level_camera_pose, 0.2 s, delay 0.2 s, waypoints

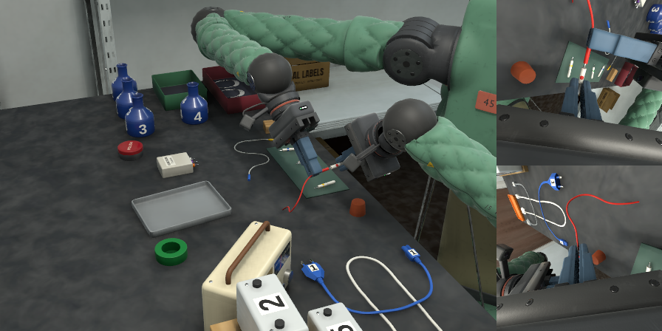R 119 593 1009, 39 68 -62, -36 73 57, 4. L 181 592 1033, -39 69 62, -36 -73 58, 6. Camera 693, -1 50 87, 100 1 0
R530648502539568438464573557004 L545648508461569562464427558006

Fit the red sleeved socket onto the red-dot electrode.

R532648504539568438463573558000 L545648508461569562464427558000
